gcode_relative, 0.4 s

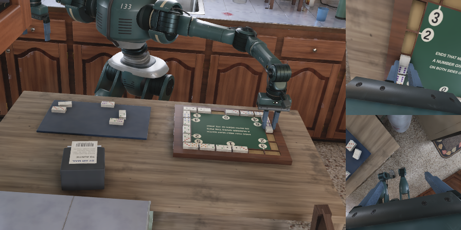R 364 -203 1063, 0 0 -100, 0 -100 0, 110. L 191 737 883, 0 0 -100, 46 -89 0, 24. Base. Camera 1523 1000 1647, -78 -38 -50, -48 88 7

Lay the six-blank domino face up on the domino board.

T2 G91 G1 X0.0 Y0.0 Z0.0 A0.1 B0.2 C0.0 S35.4
